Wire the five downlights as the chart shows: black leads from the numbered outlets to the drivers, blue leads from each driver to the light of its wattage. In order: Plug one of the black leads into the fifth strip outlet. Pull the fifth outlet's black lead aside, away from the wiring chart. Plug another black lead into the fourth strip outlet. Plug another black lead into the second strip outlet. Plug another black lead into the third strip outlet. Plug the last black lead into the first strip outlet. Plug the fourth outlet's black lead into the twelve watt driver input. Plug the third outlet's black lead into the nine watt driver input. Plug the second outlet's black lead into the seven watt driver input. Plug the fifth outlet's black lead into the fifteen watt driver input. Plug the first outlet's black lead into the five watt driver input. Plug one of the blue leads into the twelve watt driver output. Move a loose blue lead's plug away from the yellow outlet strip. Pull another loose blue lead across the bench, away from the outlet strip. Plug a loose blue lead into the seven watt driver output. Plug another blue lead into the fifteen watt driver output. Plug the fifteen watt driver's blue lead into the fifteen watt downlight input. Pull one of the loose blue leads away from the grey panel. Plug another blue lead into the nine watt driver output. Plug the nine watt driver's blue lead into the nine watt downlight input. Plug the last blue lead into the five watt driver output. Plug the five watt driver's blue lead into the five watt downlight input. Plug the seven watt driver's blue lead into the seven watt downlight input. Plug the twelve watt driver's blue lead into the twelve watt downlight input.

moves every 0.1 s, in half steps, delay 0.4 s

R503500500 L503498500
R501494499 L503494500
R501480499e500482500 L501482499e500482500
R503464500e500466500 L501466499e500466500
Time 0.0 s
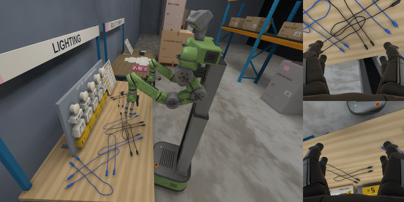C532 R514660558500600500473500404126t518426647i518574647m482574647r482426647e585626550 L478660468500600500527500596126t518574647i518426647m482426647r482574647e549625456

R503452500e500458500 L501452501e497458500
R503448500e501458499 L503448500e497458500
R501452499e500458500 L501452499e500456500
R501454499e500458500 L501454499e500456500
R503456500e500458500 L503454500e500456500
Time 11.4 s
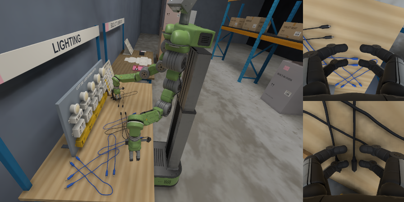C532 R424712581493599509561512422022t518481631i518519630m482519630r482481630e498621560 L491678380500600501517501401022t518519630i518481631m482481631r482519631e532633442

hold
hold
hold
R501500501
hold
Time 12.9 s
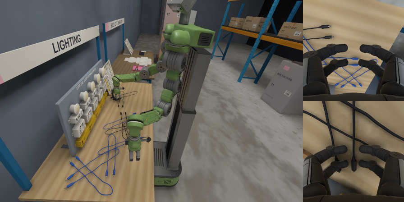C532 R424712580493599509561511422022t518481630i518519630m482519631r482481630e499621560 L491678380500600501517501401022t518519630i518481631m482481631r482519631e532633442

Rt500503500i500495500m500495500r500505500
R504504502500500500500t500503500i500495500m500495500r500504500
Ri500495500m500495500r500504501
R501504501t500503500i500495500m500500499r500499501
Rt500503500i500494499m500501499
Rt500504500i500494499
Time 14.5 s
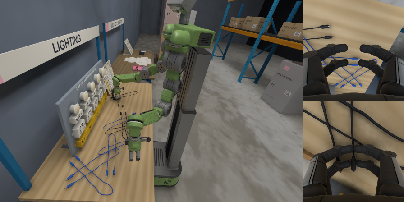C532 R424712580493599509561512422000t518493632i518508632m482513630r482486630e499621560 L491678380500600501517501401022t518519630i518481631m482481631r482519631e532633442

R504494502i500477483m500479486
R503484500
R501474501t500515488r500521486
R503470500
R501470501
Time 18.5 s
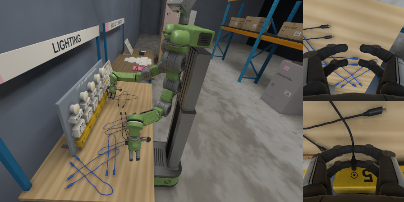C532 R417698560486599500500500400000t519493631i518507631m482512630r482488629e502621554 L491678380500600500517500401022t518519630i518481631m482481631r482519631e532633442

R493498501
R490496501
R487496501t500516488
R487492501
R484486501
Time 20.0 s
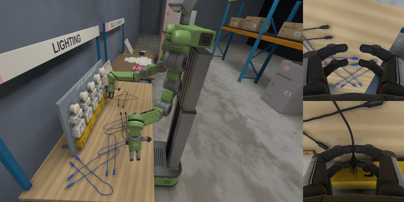C532 R414698560487599500500500400000t519493631i518507631m482511630r482488629e496619555 L491677380500600500517501401022t518519630i518481631m482481631r482519631e532633442

R484494501
R487496501
R493496501
R496496501
R497498500
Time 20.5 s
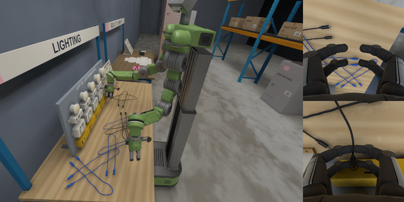C532 R412697560487599500500500400000t519493631i518507631m482511631r482488630e494618555 L491677380500600500517500401022t518519630i518481631m482481631r482519631e532633442

hold
hold
R506498500
R517500501499500499500
R533506500500500494500
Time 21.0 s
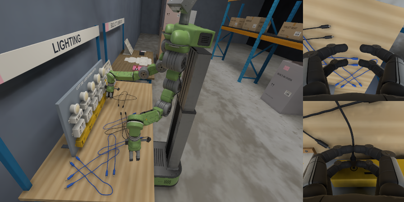C532 R412697560486599500500500400000t519493631i518507631m482511631r482488630e496619555 L491678380500600500517500401022t518519630i518481631m482481631r482519631e532633442

R538512500500500492500
R535526500499500490500
R524536503501500489500
R513542502501500489500
R504540502499500490500
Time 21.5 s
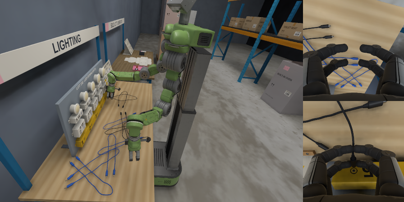C532 R415698560488599500501500400000t519493631i518507631m482511631r482488630e499620555 L490678380500600500517500401022t518519630i518481631m482481631r482519631e532633442

R503534500e472490502
R501526501500500497500
R503516500
R503510500
R503504500500500500500
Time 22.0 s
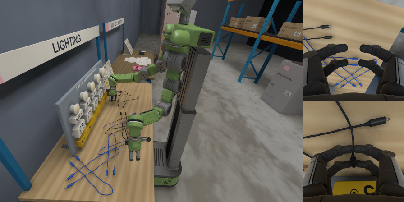C532 R421709560499600500500500400000t519493631i518507631m482511630r482488630e494620555 L491678380500600500517500401022t518519630i518481631m482481631r482519631e532633442

hold
hold
hold
R503504500t500515488i500477482m500479485r500521486
R504504502t500508493i500485489m500486491r500514492
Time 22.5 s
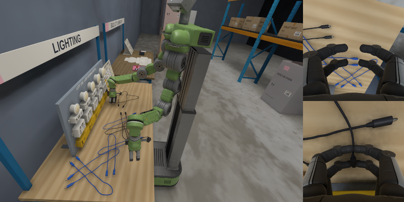C532 R421712560500600500500500400000t519493631i518507631m482511630r482488629e492619555 L491678380500600500517500401022t518519630i518481631m482481631r482519631e532633442

R504498502t500496497i500501496m500499497r500502498
R504490502t500488500i500511499m500507501r500493501
R508480500t500488501i500514500m500508501r500492502
R513470502t500489502i500515502m500509502r500491502
R514464501t500497500i500506501m500504501r500496501
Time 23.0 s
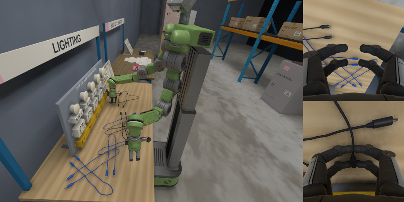C532 R421712560500600500500500400000t519493631i518507631m482511630r482488629e492619555 L491678380500600500517500401022t518519630i518481631m482481631r482519631e532633442

R514466501i500501500r500499500
R510478502
R504492502500502497500m500499500
Ri500499500
R500500500500500500500
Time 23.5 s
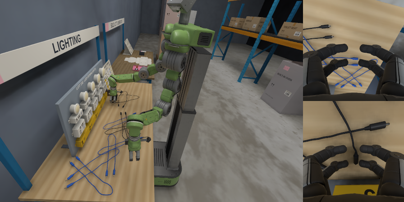C532 R423707560500600500500500400025t519480631i518521631m482520631r482480631e497620555 L491678380500600500517500401022t518519630i518481631m482481631r482519631e532633442

hold
R503498500
R503500500
R502508496500502500500
R502518493500504500500
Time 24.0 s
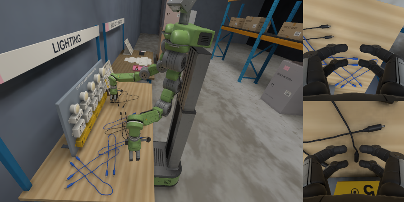C532 R424704560500600500500500400023t519481631i518519630m482519631r482480631e498620555 L490678380500600500517500401022t518519630i518481631m482481631r482519631e532633442

R500524492500504500500
R500528492499504501500
R500524494500504503500
R501520499
R501516501
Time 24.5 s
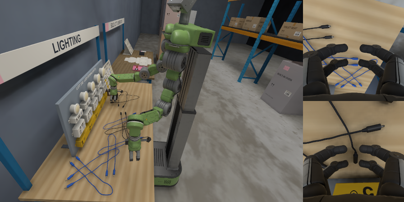C532 R424706559500600500498500400022t519481631i518519630m482519631r482480631e497620554 L491678380500600500517500401022t518519630i518481631m482481631r482519631e532633442

R501512501
R503508500
hold
R504504502
Rr500501500
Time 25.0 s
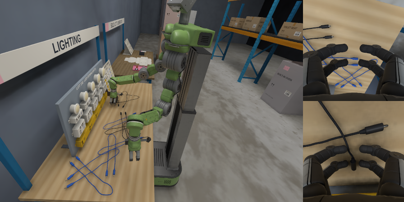C532 R424712558500600500496500400022t519481631i518519630m482519631r482480631e496621554 L491678380500600500517500401022t518519630i518481631m482481631r482519631e532633442

Rm500501500
Ri500500501
hold
Rt500504501i500496501m500496501r500504501
Rr500505500
Rt500504500i500495500m500495500
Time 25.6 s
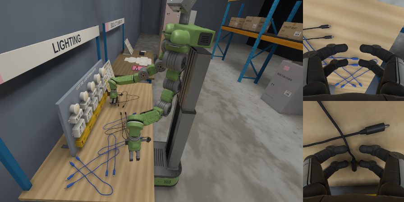C532 R423713558499600500496500400022t519481630i518519630m482519630r482481630e495621554 L491678380500600501517501401022t518519630i518481631m482481631r482519631e532633442

Rt500503500i500495500m500495500r500505500
Rt500503500i500495500m500495500r500505500
Ri500495500m500495500r500505500
Rt500503500i500495500m500501500r500499500
Rt500504500i500495500m500501500r500499500
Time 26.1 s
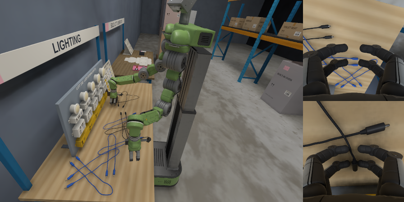C532 R423713558499600500496500400015t519484631i518516631m482516631r482485630e495621554 L491678380500600501517501401022t518519630i518481631m482481631r482519631e532633442

Rt500504500i500495500
Rt500504500i500496500
Rt500504500i500495500
hold
Rt500499500i500495500
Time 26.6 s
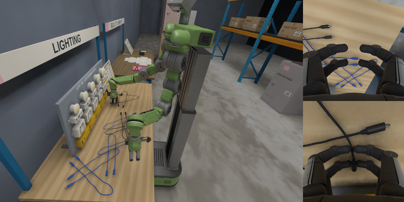C532 R423713558499600500496500400004t519488630i518509630m482513630r482487630e495621554 L491678380500600501517500401022t518519630i518481631m482481631r482519631e532633442

Rt500503498i500493497m500493497r500507497
Rt500509494i500485490m500485491r500515491
Rt500515490i500479484m500478485r500522485
R504500502t500515490i500479484m500479486
R503492500r500520487
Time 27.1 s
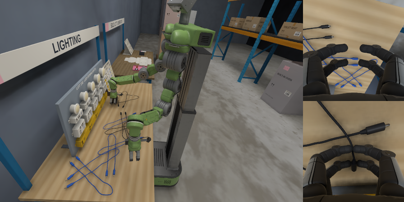C532 R423713558499600500496500400000t519491631i518506631m482514631r482487631e495621554 L491678380500600501517501401022t518519630i518481631m482481631r482519631e532633442

R500482500
R500474500
R503470500
R503470500
R501478501
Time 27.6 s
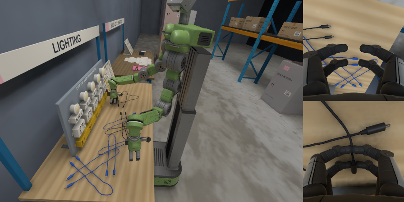C532 R424713558500600500496500400000t519492629i518503629m482510628r482490628e496621554 L490678380500600500517500401022t518519630i518481631m482481631r482519631e532633442

hold
R501496501500500500500
R503498500
hold
hold
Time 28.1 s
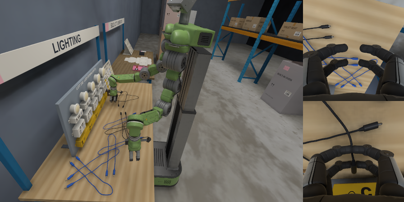C532 R424706558499600500496500400000t519493629i518503629m482510628r482490628e498621554 L491678380500600500517500401022t518519630i518481631m482481631r482519631e532633442

Rt500513491
hold
R501494501
R506478500500500503500
R515458502
R537442502500498503500
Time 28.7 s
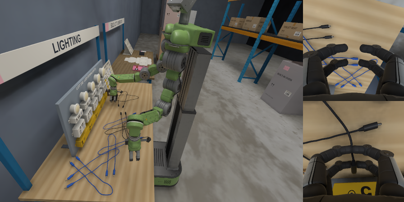C532 R424705558499600500496500400000t519493629i518503629m482510628r482490628e498621554 L491678380500600500517500401022t518519630i518481631m482481631r482519631e532633442

R557440503500498506500
R569464507501498510500
R555494512499496511500e574508498 Le500502500
R497516511500496508500
R439526507500498506500
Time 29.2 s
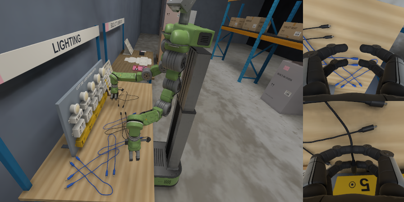C532 R429695558496600500497500400000t519493629i518503629m482510628r482490628e510622553 L490678380500600500517500401022t518519630i518481631m482481631r482519631e532633442

R421526505501500504500
R429522502501500504500
R453514499
R476504500
R493500501
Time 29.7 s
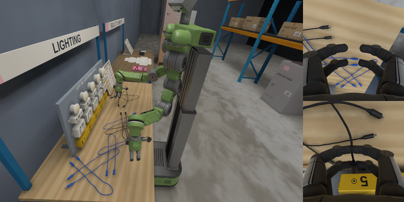C532 R431695560488599500499500400000t519493629i518503629m482510628r482490628e514623554 L491678380500600501517501401022t518519630i518481631m482481631r482519631e532633442

hold
R500498500500500503500
hold
R500500500
hold
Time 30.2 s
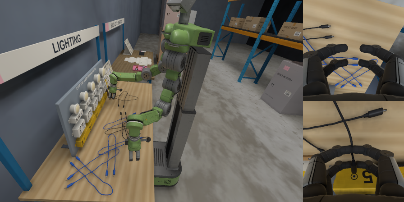C532 R419699560487599500499500400000t519493629i518503629m482510628r482490628e502621554 L491678380500600500517500401022t518519630i518481631m482481631r482519631e532633442

hold
hold
hold
R500500503
R496500501499500499500
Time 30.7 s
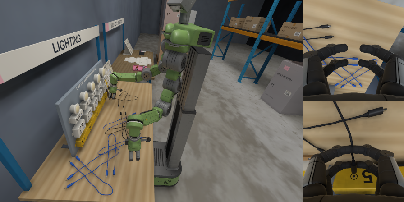C532 R418699560486599500499500400000t519493629i518503629m482510628r482490628e503621554 L490678380500600500517500401022t518519630i518481631m482481631r482519631e532633442

R491500502
R491500502
R493502501
R490500501
R493498501
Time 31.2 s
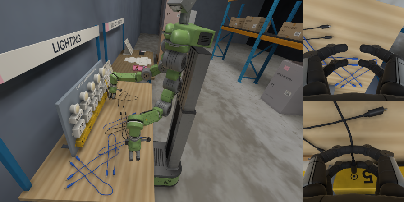C532 R418699560486599500499500400000t519493629i518503629m482510628r482490628e502621554 L491678380500600500517500401022t518519630i518481631m482481631r482519631e532633442

R493498501
R496500501
R496498501
R496496501t500514491i500480485m500485491r500515490
R496496501
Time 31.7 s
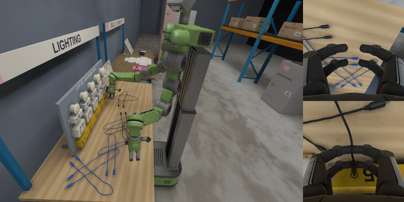C532 R415700560486599500499500400000t519493629i518503629m482510628r482490628e499620555 L491678380500600500517500401022t518519630i518481631m482481631r482519631e532633442

R497498500
Ri500479485m500485490r500516489
hold
hold
R508498500500498500500m500484490
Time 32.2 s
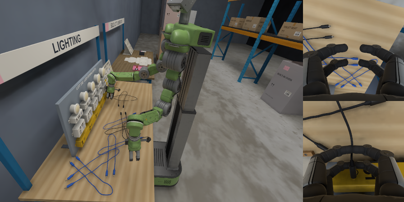C532 R413700560486599500499500400000t519493629i518504629m482506626r482495627e497619555 L491678380500600500517500401022t518519630i518481631m482481631r482519631e532633442

R519498497500496497500
R529500493499490496500
R535502487500482494500t500514491r500517489
R538512479502470493500
R530518470502458490500
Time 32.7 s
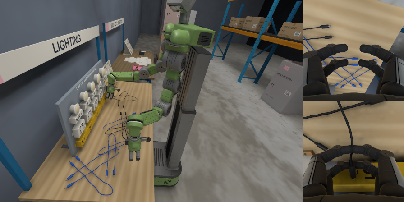C532 R413699560486599500500500400000t519493629i518504629m482506627r482495627e497619555 L491678380500600500517500401022t518519630i518481631m482481631r482519631e532633442

R520524463502452490500i500478484r500517488
R510528461502448490500t499515490
R503530462503450492500
R499526463503456494500
R497522470501466499500m500483489
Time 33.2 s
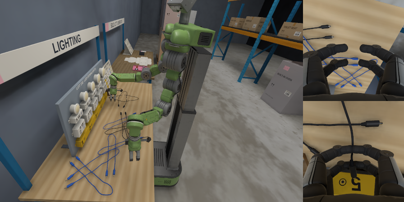C532 R422702555493600498523500403000t519493629i518504629m482506628r482495628e501620553 L491678380500600500517500401022t518519630i518481631m482481631r482519631e532633442

R498518477500476500500
R501514486500486500500
R500510494500494500500
R501504499500498500500
hold
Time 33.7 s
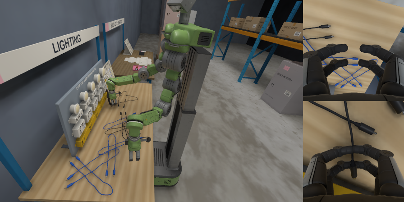C532 R422710545500600500561500421000t518494630i518504630m482506628r482495628e495619549 L490678380500600500517500401022t518519630i518481631m482481631r482519631e532633442

hold
hold
R501500501t501512491i500481486m500486490r500515489
R501502501t501503496i500494494m500496496r500504496
R503500500t500492500i500509499m500509501r500491501
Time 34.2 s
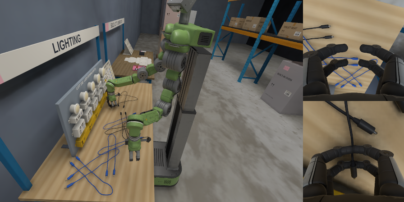C532 R422712543500600500567500426000t518494630i518504630m482505628r482495628e493619548 L491678380500600500517500401022t518519630i518481631m482481631r482519631e532633442

R503496500t500487502i500515501m500514503r500486503
R501490501t500486502i500517502
R501484501t500492501r500492502
R504476502t500498500i500504501m500503501
R504472502t500501500
R501468501i500499500
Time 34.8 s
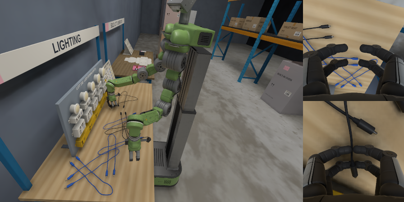C532 R422712543500600500567500425006t518488629i518509629m482511628r482489629e493619548 L491678380500600500517500401022t518519630i518481631m482481631r482519631e532633442

R501468501
R501480501
hold
hold
R503512500
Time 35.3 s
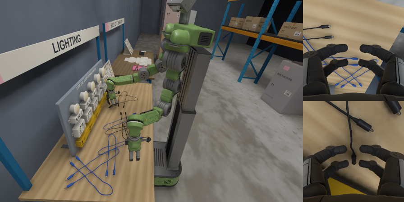C532 R422706543500600500567500425023t518480631i518520631m482519631r482481631e495618548 L491678380500600501517500401022t518519630i518481631m482481631r482519631e532633442

R504526502
R504532502500502500500
R506530503
R504520502
R503512500
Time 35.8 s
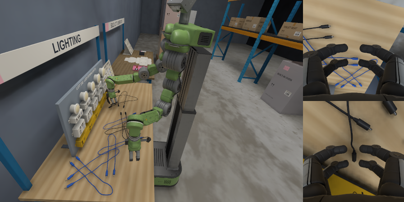C532 R422705543500600500567500425023t519481631i518519631m482519631r482481631e496618548 L491678380500600500517500401022t518519630i518481631m482481631r482519631e532633442

hold
hold
hold
Rt500505500i500495500m500495500r500505500
hold
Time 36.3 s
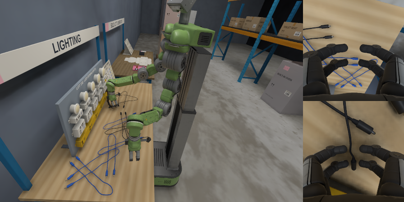C532 R423711543501600500566500425023t519481631i518519631m482519631r482481631e494619548 L491678380500600500517500401022t518519630i518481631m482481631r482519631e532633442

Ri500495500m500495500r500505500
Rt500503500i500495500m500495500r500505500
Rt500503500i500495500m500495500r500505500
Rt500503500i500495500m500498500r500505500
Rt500504500i500495500m500500499r500500499
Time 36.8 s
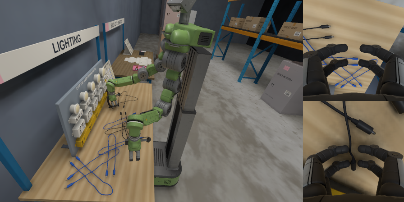C532 R423712543500600500566500425015t519485631i518516631m482515631r482485631e494619548 L491678380500600501517500401022t518519630i518481631m482481631r482519631e532633442

Rt500504500i500495500
Rt500504500i500495500r500499499
R501500501t500504500i500495500
Rt500504500i500495500
Rt500505499i500494499
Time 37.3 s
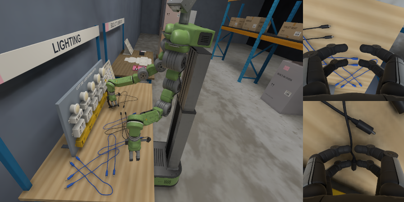C532 R423712543500600500566500425002t519490631i518508631m482514631r482487631e494619548 L491678380500600500517500401022t518519630i518481631m482481631r482519631e532633442

Rt500506499i500494499
Rt500504497i500493496m500495498r500505498
Rt500510491i500484488m500486492r500515492
Rt500516486i500476480m500478486r500522485
Rt500518485i500475479m500478485r500523484
